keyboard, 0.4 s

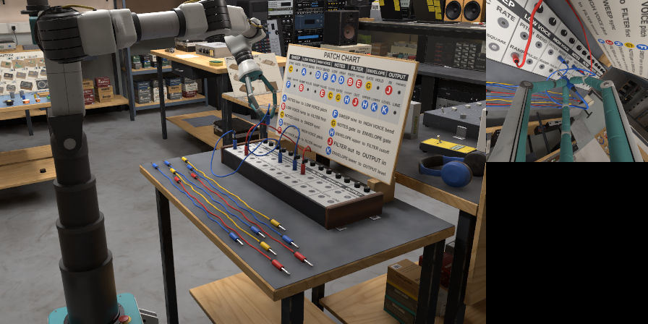R 69 398 1562, 32 81 -49, 48 -58 -66, 7, tips 0 -7 198, 12 6 200, -9 2 199. Base. Camera 607, -1 34 94, 100 2 0

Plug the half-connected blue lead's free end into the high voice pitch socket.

> d8 f62 w3 k1 x7
